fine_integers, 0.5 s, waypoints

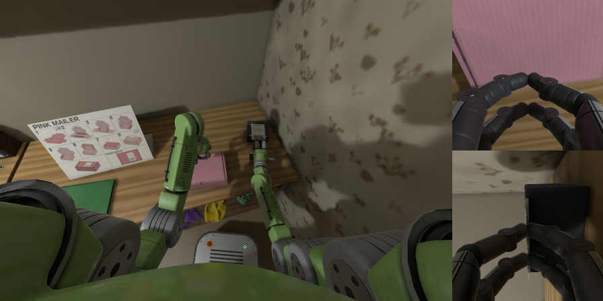R 637 -136 75, 100 0 -3, -3 0 -100, 0, tips 19 -5 145, 18 5 146, -18 5 146, -18 -5 146. L 477 145 148, 17 0 -98, -2 100 0, 0, tips 19 6 146, 18 -7 146, -18 -6 145, -18 7 146. Base. Camera 103 5 778, 54 4 -84, 7 -100 0
63678,-13580,7483,-12348,12313,-11879,0,1852,-550,14549,1842,453,14607,-1842,460,14569,-1842,-540,14601,47711,14507,14807,-264,29679,10,0,1862,618,14595,1842,-676,14614,-1842,-572,14548,-1842,732,14588,0,0,0

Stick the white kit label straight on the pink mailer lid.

63391,-13585,10558,-12344,12301,-11879,53,1852,2132,12712,1842,-3395,11562,-1842,-3288,11619,-1842,3460,11601,47667,14498,14829,-264,29678,6,0,1863,387,14494,1842,-373,14430,-1842,-238,14401,-1842,426,14403,15,1,-1
